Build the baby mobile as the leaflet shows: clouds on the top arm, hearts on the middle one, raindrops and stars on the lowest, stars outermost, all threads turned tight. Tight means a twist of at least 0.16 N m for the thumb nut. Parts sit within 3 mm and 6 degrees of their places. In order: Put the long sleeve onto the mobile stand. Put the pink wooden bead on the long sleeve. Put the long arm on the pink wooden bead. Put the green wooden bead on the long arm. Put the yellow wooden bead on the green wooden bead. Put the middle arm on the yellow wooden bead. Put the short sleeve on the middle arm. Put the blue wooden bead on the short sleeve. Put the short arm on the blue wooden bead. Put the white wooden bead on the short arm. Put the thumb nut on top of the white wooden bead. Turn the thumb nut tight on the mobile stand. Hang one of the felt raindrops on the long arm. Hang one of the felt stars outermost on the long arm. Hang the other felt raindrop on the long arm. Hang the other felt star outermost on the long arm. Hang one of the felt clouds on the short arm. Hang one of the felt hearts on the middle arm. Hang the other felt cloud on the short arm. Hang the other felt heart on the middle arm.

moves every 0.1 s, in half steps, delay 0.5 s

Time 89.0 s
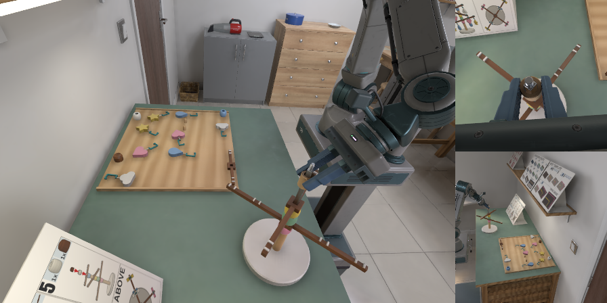C540 R541583327434575493490500599024e588497410

hold
R499498501500500500500
hold
R500500500
hold
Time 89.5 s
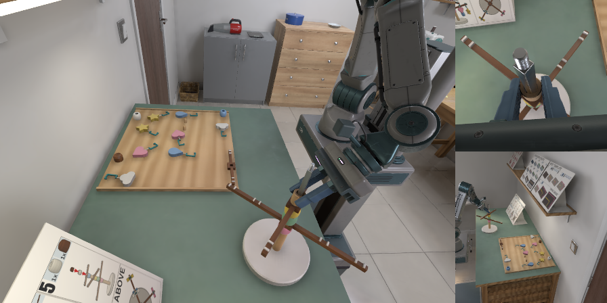C540 R541594328434575493490500599032e584501404

hold
hold
R508486503
R518472504
R533458510500502500500
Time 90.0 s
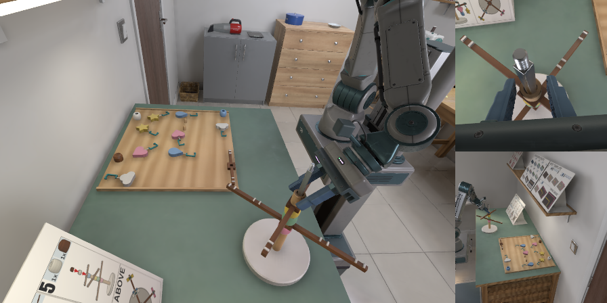C540 R541594327434575493490500599037e584501404

R538456518499504499500
R534476542499508496500
R523500571499514493503
R515520598497520492500
R514528616499526490503
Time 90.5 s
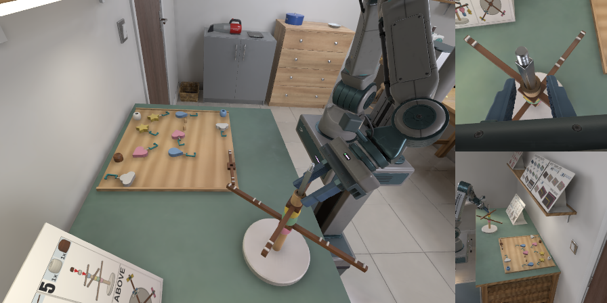C540 R545589328434575494490500600037e588498407

R510530629499528490500
R501532632499530490500
R491534633500530492500
R487534632500530492500
R480534630500530494500
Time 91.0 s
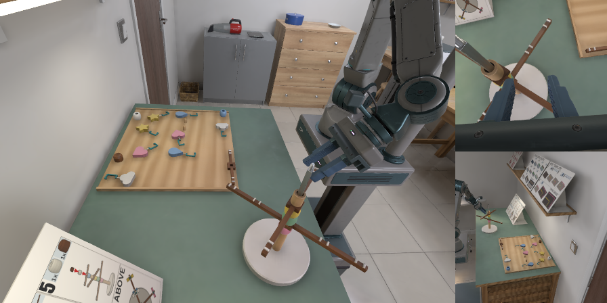C540 R551589345437578500502502600041e596493416

R474532630500532494500
R469532627501530496500
R465532626503530497503
R460532624503530497500
R453530623503530497500
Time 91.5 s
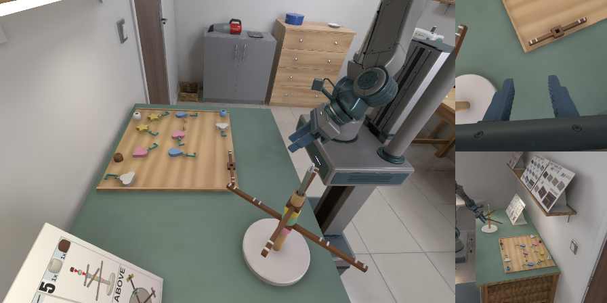C540 R549598384446583516532502595041e611488430

R449530622504530499500
R450532623504530501500
R449532622506528503500
R446530622507528504500
R443530619507528504500
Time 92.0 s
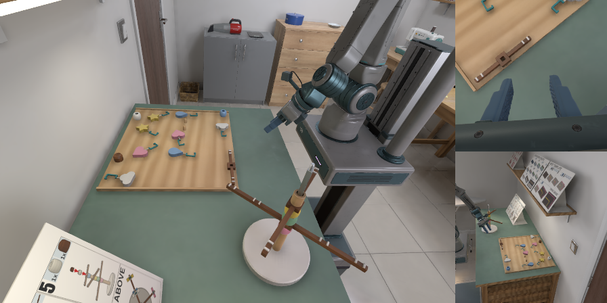C540 R541606414455584529555500584044e610488433

R443530619507528504500
R443530622507528504500
R443528622507528507500e419534535
R443530619508528508500e421540540
R445534615508526508500
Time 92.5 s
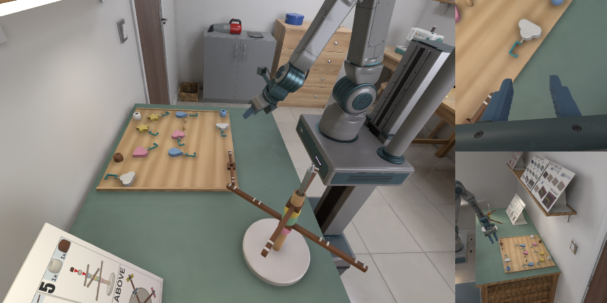C540 R528615447464582544575498566044e595490436

R452550596507520507500
R462562575507514504500
R475556545506508503500
R486542520503502503500
R496522504
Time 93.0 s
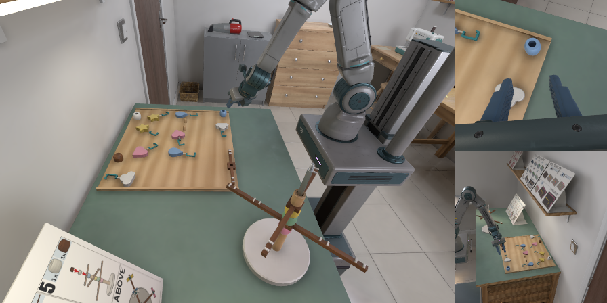C540 R514623479474578557590498544044e574498444

hold
hold
hold
hold
R494510506
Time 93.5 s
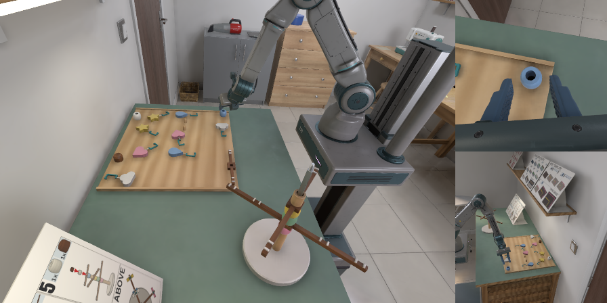C540 R508637493477575562594500535044e556511451

R493522513
R491538523
R490544527
R491536523
R494524514
hold
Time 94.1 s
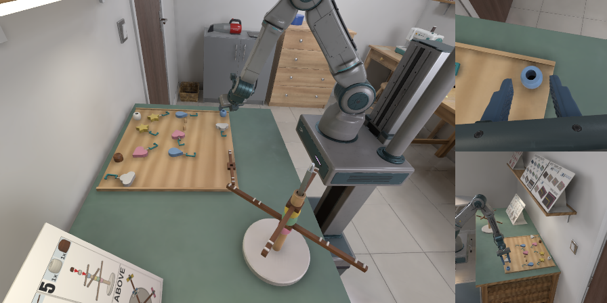C540 R507638494476575562593500536044e554513452

R500504500
hold
hold
R500500500500500500460
R500500500500500500460
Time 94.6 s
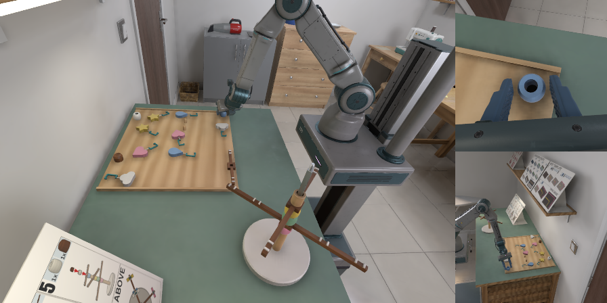C540 R505647499477575562593500536044e548520455

R500500500500500500468
hold
hold
hold
R500482500
R500460497
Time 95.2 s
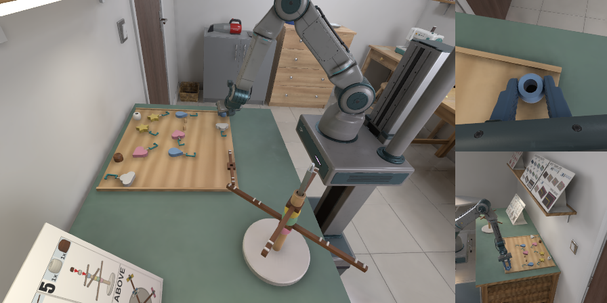C540 R505647499477575562593500536030e548520455

R506432483499496499500
R510412462497490497500
R516414428493482493500
R523430395490474490500
R526440378492468489500
R527444371490466490500
R528446370490464490500
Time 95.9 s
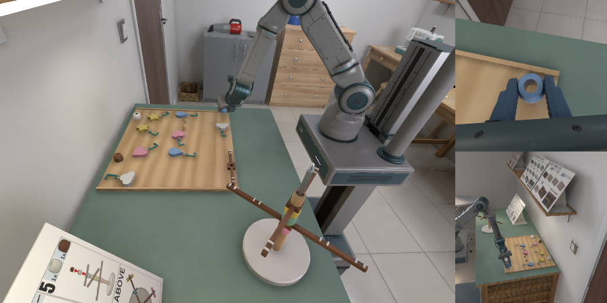C540 R506636497476575561593500538030e558509451

R528448370492464492500
R528448370492464494500
R528446370492464494500
R528444370493464496500
R528446370494462497500
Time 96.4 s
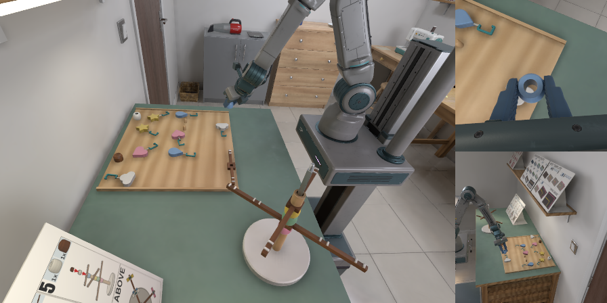C540 R512618467468582547579497561030e581495442

R528446370493462499500
R528444370494462500500
R528444370496462501500
R527444368497464503500
R527444368496464504500
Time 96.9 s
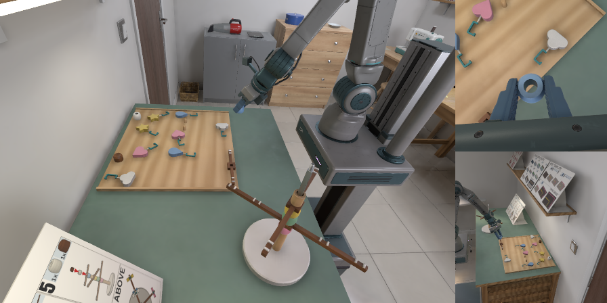C540 R518605436459586531558498582030e599489437

R528442370497462506500
R530442371497462508500
R530442371499464510500
R528444370499466510500
R527444371500466511500
